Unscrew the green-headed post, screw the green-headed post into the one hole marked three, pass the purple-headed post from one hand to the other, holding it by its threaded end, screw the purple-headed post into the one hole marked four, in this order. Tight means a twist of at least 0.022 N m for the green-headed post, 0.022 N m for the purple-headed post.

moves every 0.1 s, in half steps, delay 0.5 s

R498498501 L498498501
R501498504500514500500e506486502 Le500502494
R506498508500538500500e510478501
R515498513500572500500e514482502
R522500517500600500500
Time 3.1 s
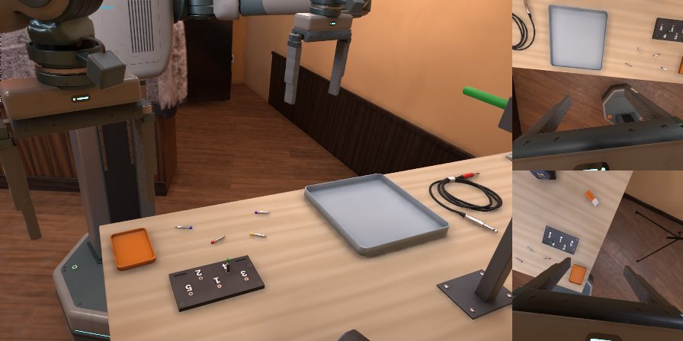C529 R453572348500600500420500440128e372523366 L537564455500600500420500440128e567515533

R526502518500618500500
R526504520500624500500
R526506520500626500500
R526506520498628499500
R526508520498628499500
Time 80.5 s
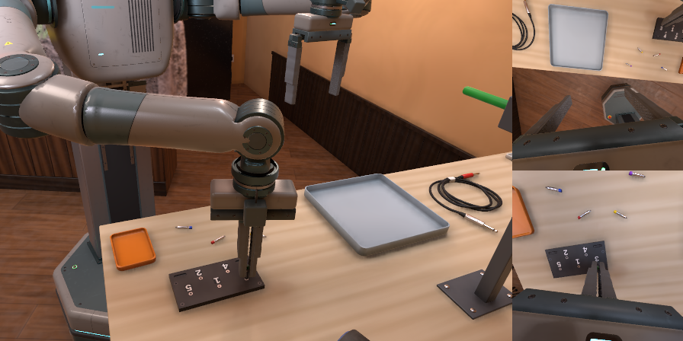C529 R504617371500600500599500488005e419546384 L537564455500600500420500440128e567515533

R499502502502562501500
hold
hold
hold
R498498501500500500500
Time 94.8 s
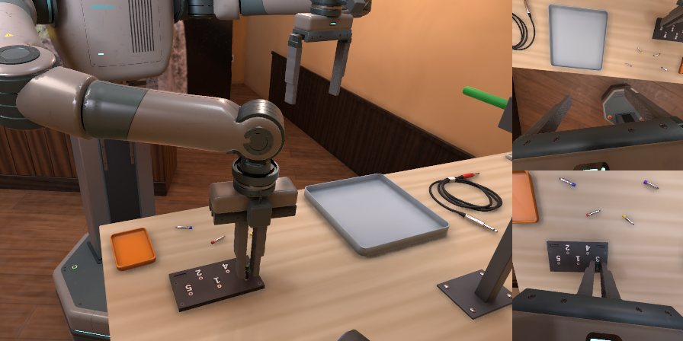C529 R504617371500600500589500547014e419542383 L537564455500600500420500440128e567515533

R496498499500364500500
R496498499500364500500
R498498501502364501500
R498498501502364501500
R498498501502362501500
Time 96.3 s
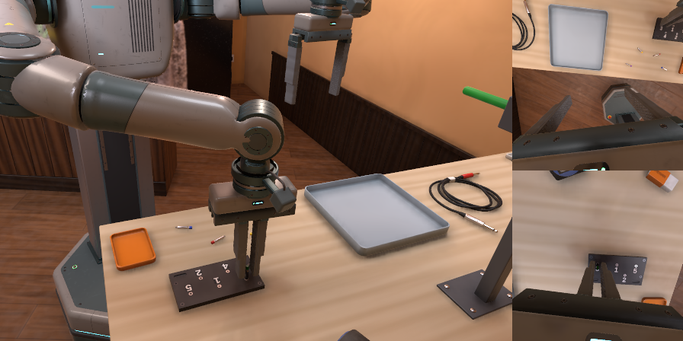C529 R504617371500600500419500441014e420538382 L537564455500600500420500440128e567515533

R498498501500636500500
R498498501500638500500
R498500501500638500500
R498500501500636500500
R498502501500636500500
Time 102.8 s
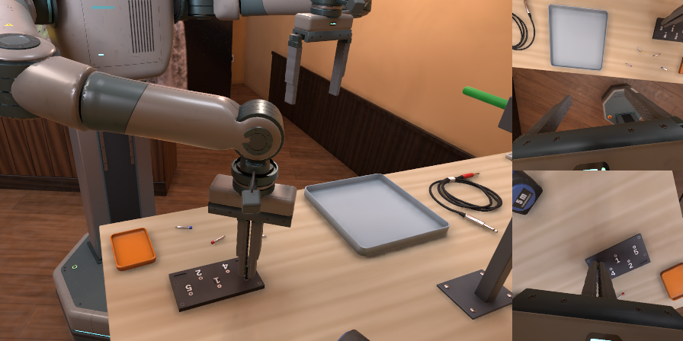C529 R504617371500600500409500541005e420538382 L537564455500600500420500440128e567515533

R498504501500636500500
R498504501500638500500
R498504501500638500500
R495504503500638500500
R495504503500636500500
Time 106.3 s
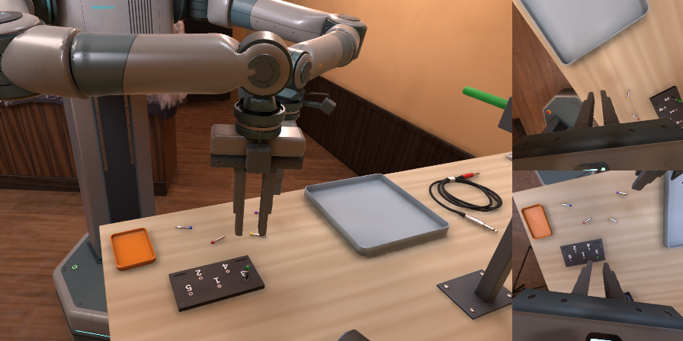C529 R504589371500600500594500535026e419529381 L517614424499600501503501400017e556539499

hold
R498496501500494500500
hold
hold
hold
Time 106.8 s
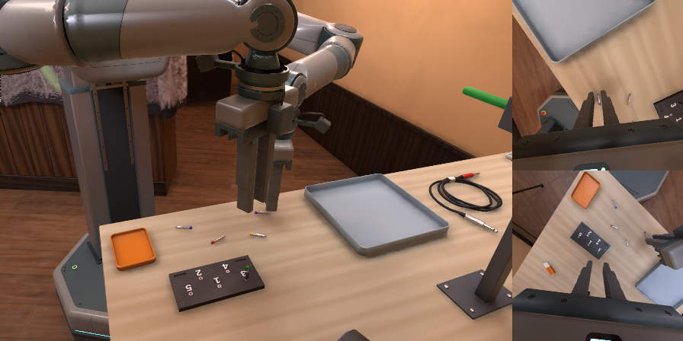C529 R504579371500600500553500585026e420521381 L516617423500600500503500400017e555542498

hold
L498496501
hold
hold
L498496501
hold
hold
L498498501
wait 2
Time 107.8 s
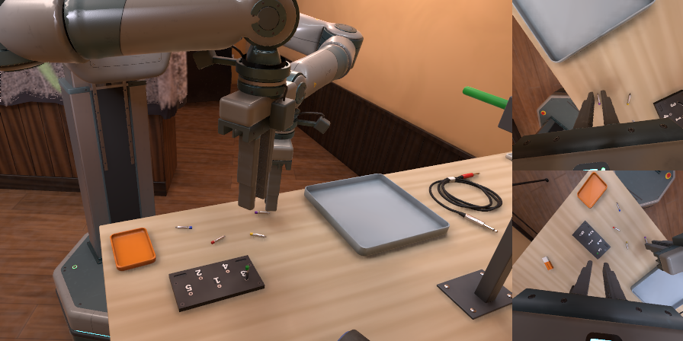C529 R504579371500600500551500586026e420521381 L516617423500600500503500400017e555542498

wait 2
L498500501
L498506501501498498500
L499510502
L499512502498496499500
L499512502
L499512502
L499512502501498498500
L499512502
L498512501
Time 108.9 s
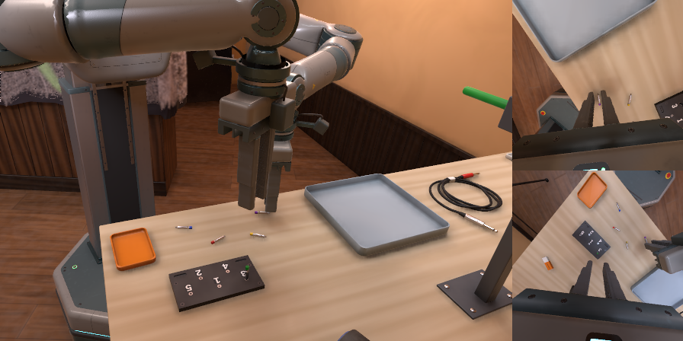C529 R504579371500600500551500586026e420521381 L516619423500600500504500400017e555543498

L498512501500500500500
L498510499
L498506499500500500483
L498498501
hold
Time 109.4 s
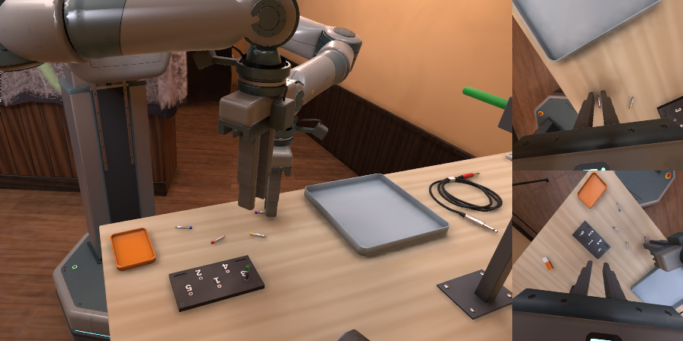C529 R504579371500600500551500586026e420521381 L516622423501600500506500400017e555545498

hold
hold
hold
hold
R496496505500484500500 L497476497497500503500
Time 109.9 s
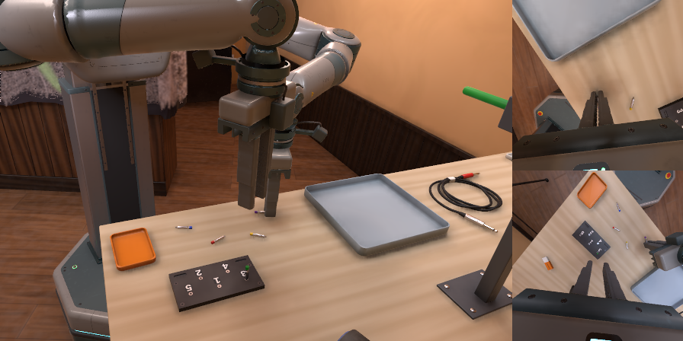C529 R504579371500600500551500586026e420521381 L516623423500600500506500400005e555546498

R497492510500466500500 L494454492495498509500
R495488517500446500500 L487438482485492529500
R496486522500432500500 L479438473478486550500
R495486524500422500500 L473442463473482565500
R497486524500418500500 L473442455472482571500
R495486524500418500500 L473444449473482573500
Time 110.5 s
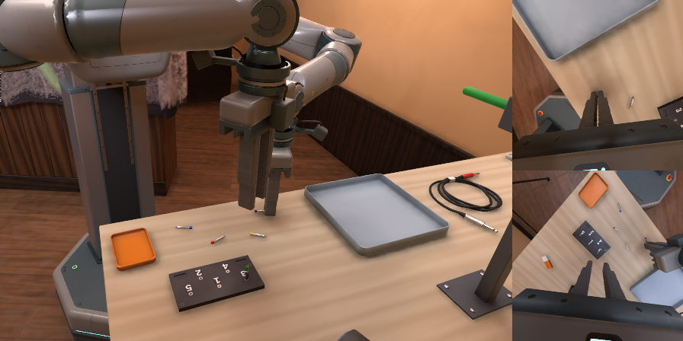C529 R504579371499600500543500590026e420521381 L516619423498600499506499400005e556544499

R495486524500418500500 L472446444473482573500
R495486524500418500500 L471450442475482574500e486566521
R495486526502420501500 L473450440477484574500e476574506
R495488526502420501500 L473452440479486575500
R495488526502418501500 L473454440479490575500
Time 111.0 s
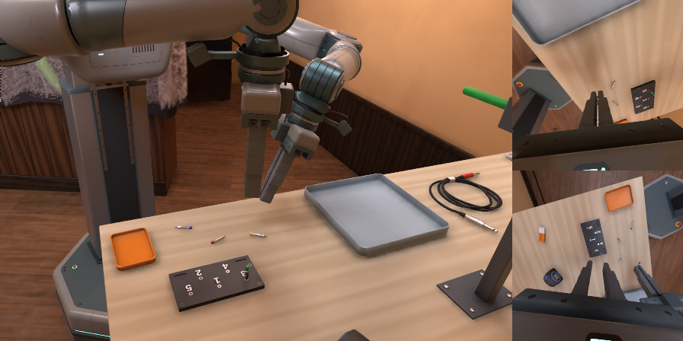C529 R503576377499600499480500598026e419519381 L510605413451584477523487404005e559551511

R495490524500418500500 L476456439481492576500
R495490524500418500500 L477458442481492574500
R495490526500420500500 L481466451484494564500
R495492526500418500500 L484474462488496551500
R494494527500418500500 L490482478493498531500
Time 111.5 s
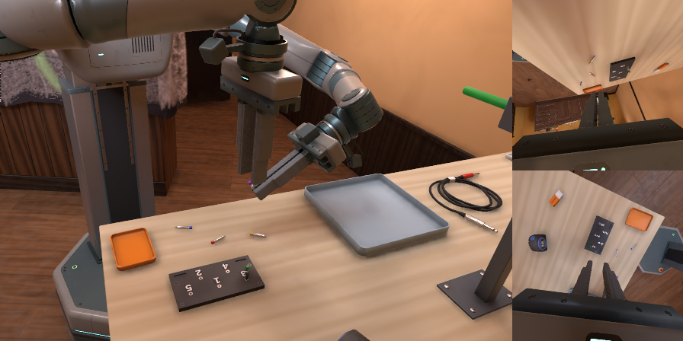C529 R503574381499600500430500572026e419518380 L505596401420546461539490409005e554567513

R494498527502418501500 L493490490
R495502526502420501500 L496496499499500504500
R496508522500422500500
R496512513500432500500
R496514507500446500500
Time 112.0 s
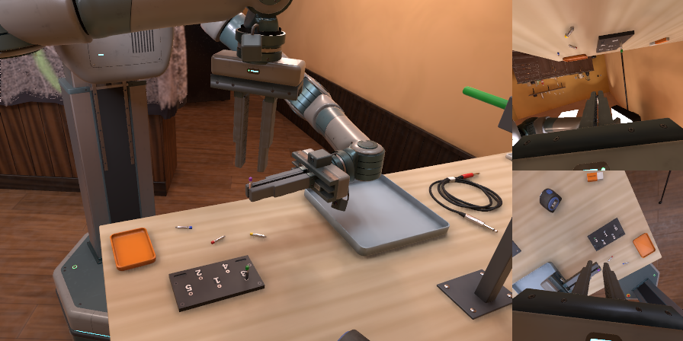C529 R503572387500600499401500516026e419517380 L502589391411502455545500411005e541582504

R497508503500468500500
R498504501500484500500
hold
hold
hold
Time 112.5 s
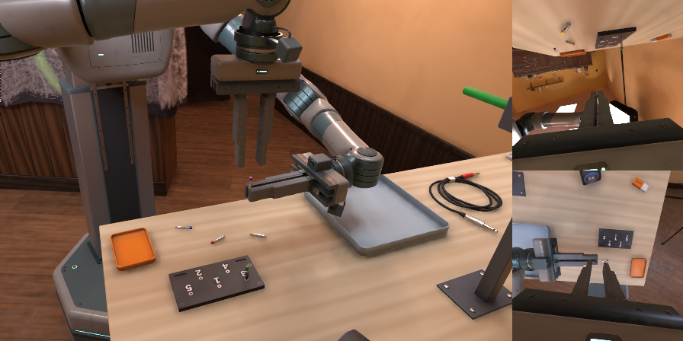C529 R502574391500600499408500461026e418518380 L502589391411500455545500411005e540583504

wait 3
R498506501
R499518502
R501532502
R501540502
R499538502
R497532503
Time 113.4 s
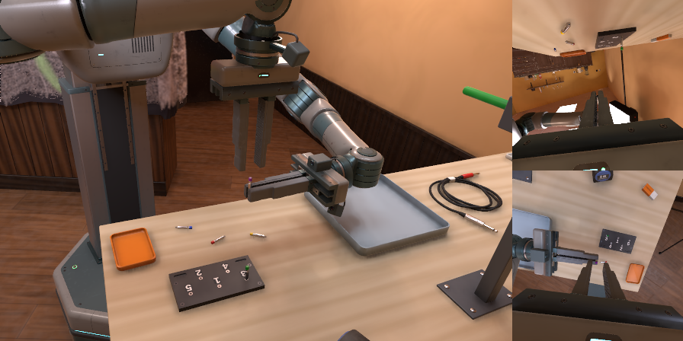C529 R502575391500600499411500455026e418519380 L502589391411500455545500411005e540583504

R498518501
hold
hold
R498498501
R498498501501500498474
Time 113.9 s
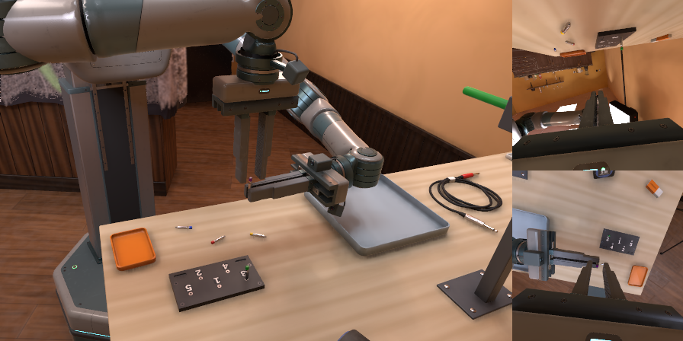C529 R503583391500600499411500455026e419524380 L502589391411500455545500411005e540583504

hold
hold
hold
hold
hold
L498498501500500500525
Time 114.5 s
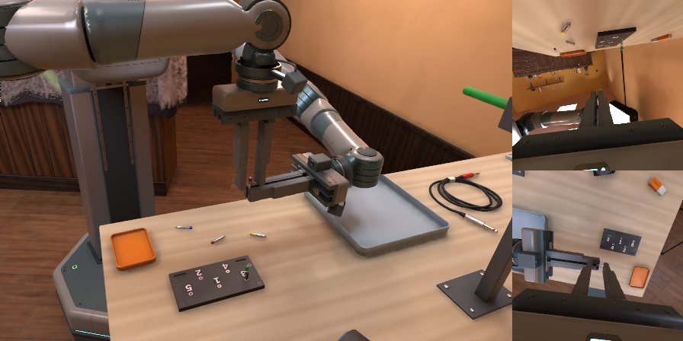C529 R503584391500600500411500455005e418524380 L502589391411500455545500411005e540583504

hold
hold
hold
L509496507
L527492516
R493502490500494500500 L551480527
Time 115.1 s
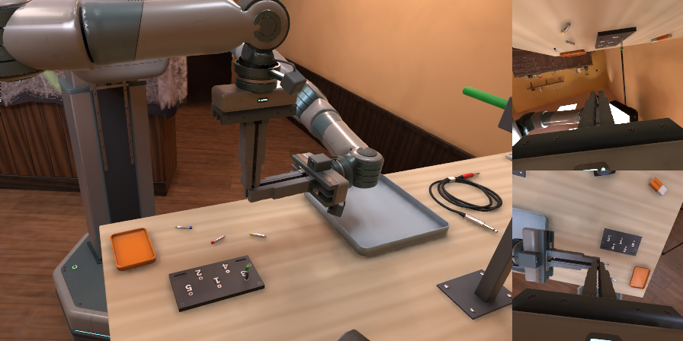C529 R503584391501600500411500455005e418524380 L502589391411500455545500411030e540583504

R485510471500480500500 L571464537501500498500
R475530449500460500500 L576450540505500491540e542450520
R467554432500442500500 L568442538509500482540e550434521
R468578431500432500500 L557438533513500475540e553420519
R473596442500428500500 L548436528515500471520
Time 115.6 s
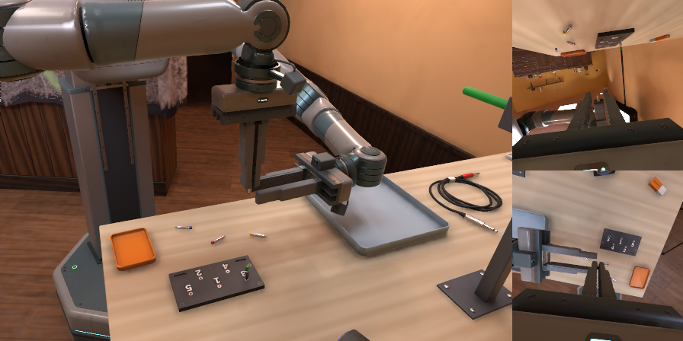C529 R503584391501600500411500454005e418524380 L506588393411500455545500411030e542582505

R480598461500436500500 L547434526515500469500
R488584478498456499500 L543432525515502469500
R493562490498476499500 L541428524515502469500
R495540496 L538426521515500469500
R496524499 L536424521516500467500
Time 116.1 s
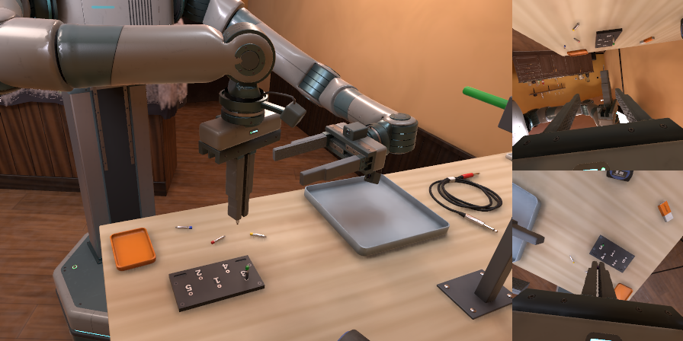C529 R497600377500600501442501418005e412531377 L523574401412518455545500411090e553568511

L532424519516500467500
L528428518515500471500
R498498501 L523438515513500477500
L516456511509500484500
L507476506505500491500
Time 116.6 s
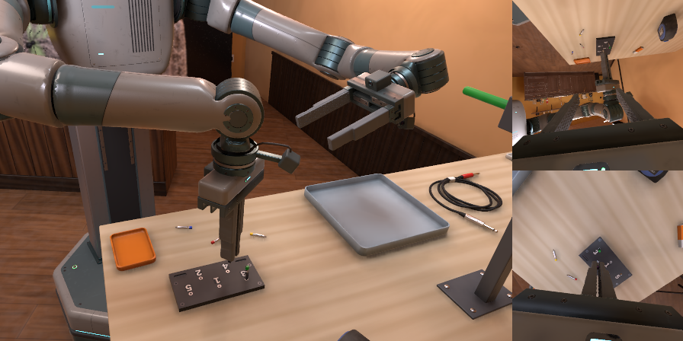C529 R496612375500600500455500410005e411538377 L531560405418541459545500411090e560548513

hold
L498498501
hold
hold
hold
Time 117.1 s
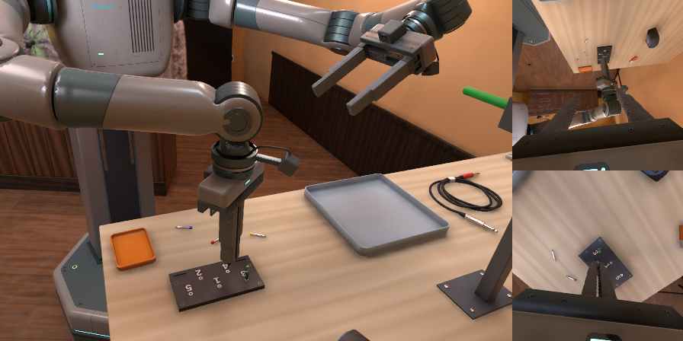C529 R496612375500600500455500411005e411538377 L537548408427557463545500411090e562535511

hold
L494498500
hold
hold
hold
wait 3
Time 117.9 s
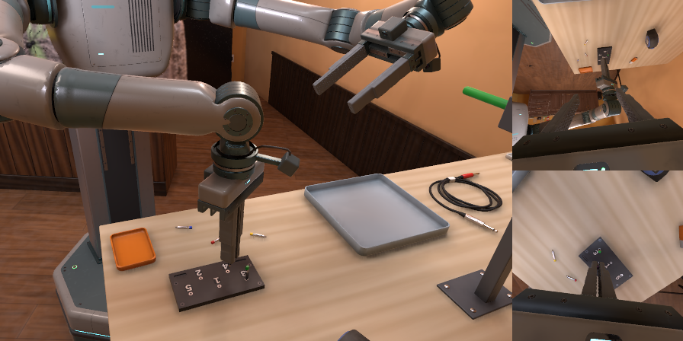C529 R496612375500600500455500411005e411538377 L536548408427557463545500411090e562534511

R496506501
R493516502
R493520502
R493516502
R496510501
R496508501
hold
R498504501
L498498499
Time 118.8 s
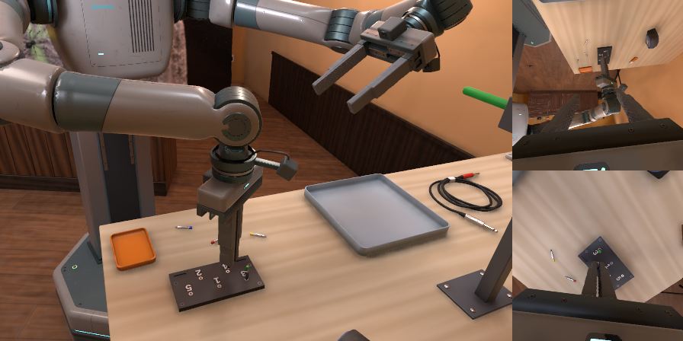C529 R495615375500600500455500411005e410540377 L536549408427557463545500411090e562534511

hold
hold
R498504501500546500500
R498504501501592498500
R498504501501626498500
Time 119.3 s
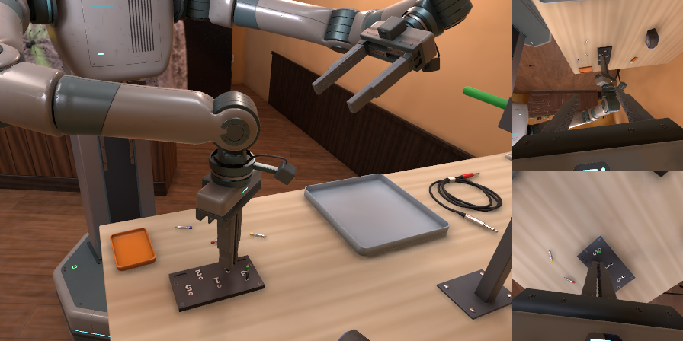C529 R495616375500600500455500411005e410541377 L536548408427557463545500411090e562534511

R498502501501634498500
R498502501500638500500
R498502501500638500500
R498502501500638500500
R498502501501638498500e500526506
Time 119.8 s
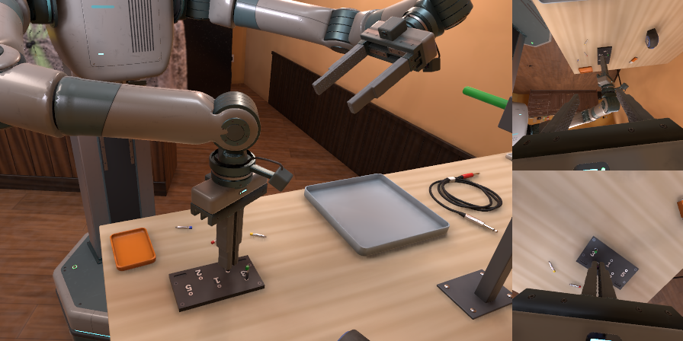C529 R495616375500600500422500438005e410541377 L537548408427557463545500411090e562534511

R498502501501638498500
R498502501501638498500
R498502501500636500500
R498502501500636500500
R498502501500638500500
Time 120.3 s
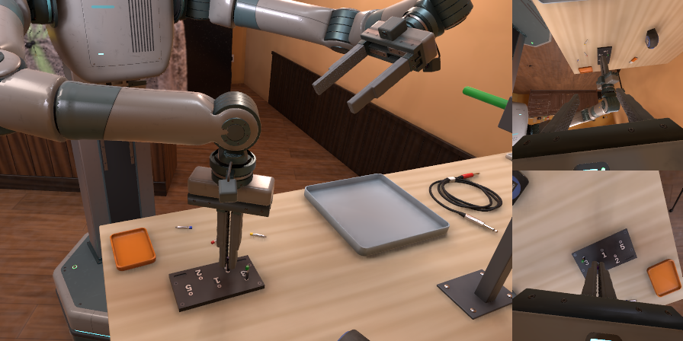C529 R495616375500600500407500538005e410544378 L537548408427557463545500411090e562534511

R498502501500638500500
R498502501500638500500
R498502501500638500500
R498502501500638500500
R498500501500636500500
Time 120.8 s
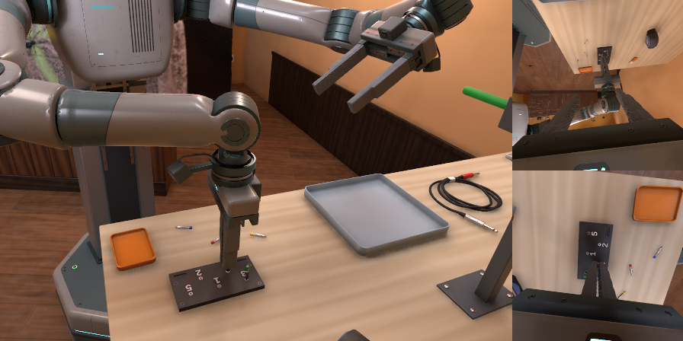C529 R495616375500600500487500599005e410548379 L537548408427557463545500411090e562534511

R498500501500636500500
R498498501500636500500e509528513
R498498501500638500500
R498496501500640500500
R498494501500642500500
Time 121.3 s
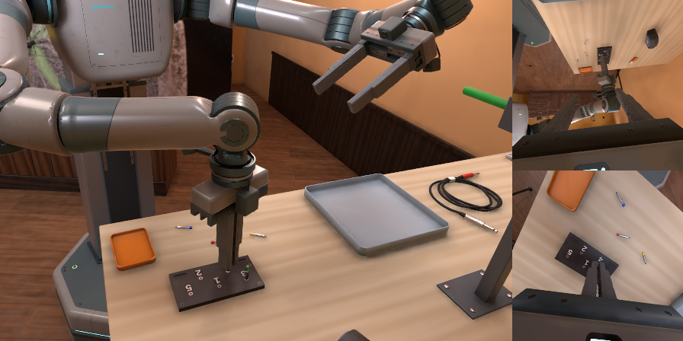C529 R495616375500600500580500560005e410552380 L537548408427557463545500411090e562534511

R498492501500642500500
R498492501500634500500
R498492501500594500500
R498492501500548500500
hold
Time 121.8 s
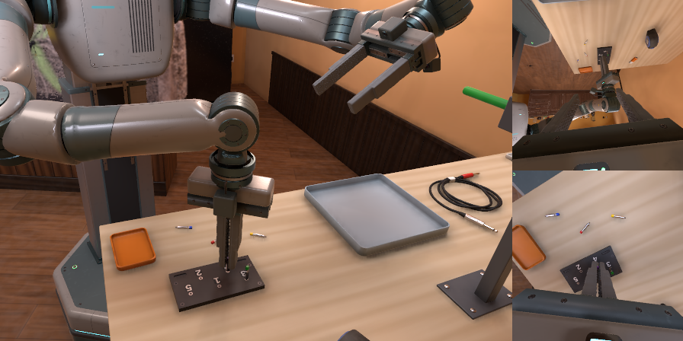C529 R495616375500600500591500458005e411558382 L537548408427557463545500411090e562534511

hold
hold
R498492501500450500510
R498492501500402500509
R496496501500368500500
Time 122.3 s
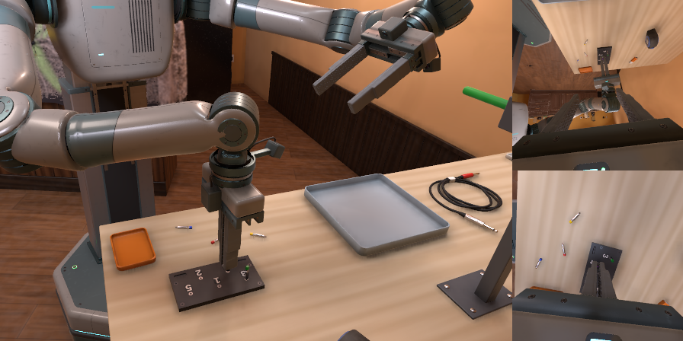C529 R495616375500600500548500412005e411561384 L537548408427557463545500411090e562534511

R496504501500362500500
R496504499502360501500
R496502499502360501500
R496500501500360500500
R498500501501358498500
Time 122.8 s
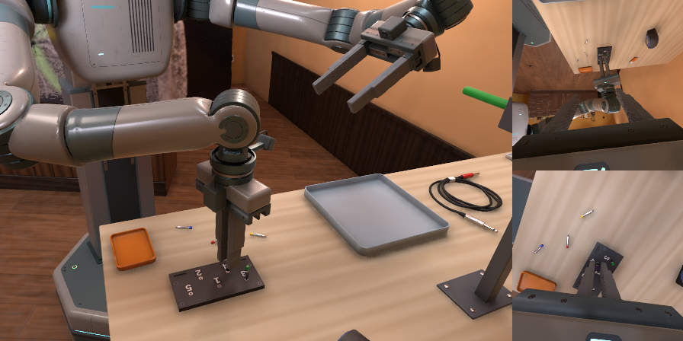C529 R495615375500600500583500444014e411558382 L536548408427557463545500411090e562534511

R498500501501358498500
R498500501501358498500e503488497
R498498501500360500500
R498500501500360500500
R498498499500360500500
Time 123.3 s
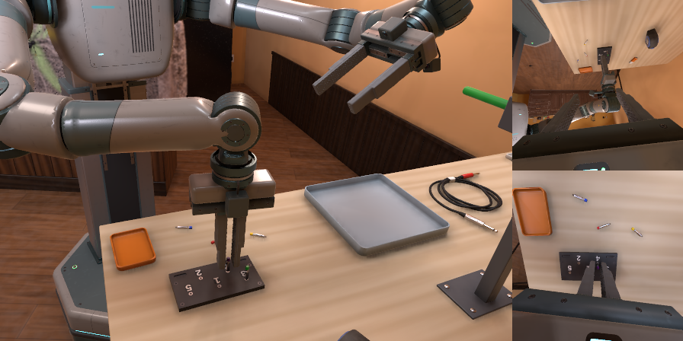C529 R495616375499600500588501547014e410552380 L537548408427557463545500411090e562534511

R498498499502360501500
R496498501502362501500
R496498501500364500500
R498496501501364498500
R498496499500364500500
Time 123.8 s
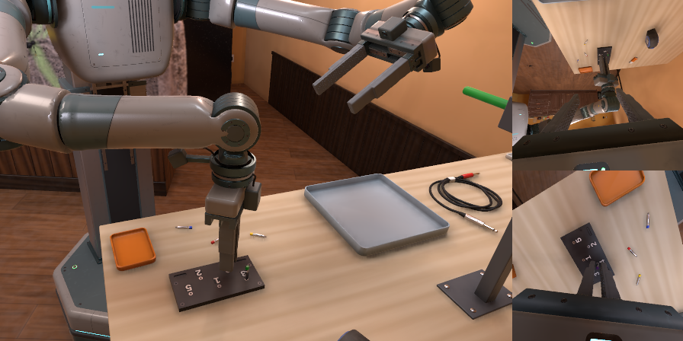C529 R495616375500600499488501599014e410548379 L537548408427557463545500411090e562535511

R498498501500366500500
R498498501500366500500
R498498501500366500500
R496498499500366500500
R498498501500366500500
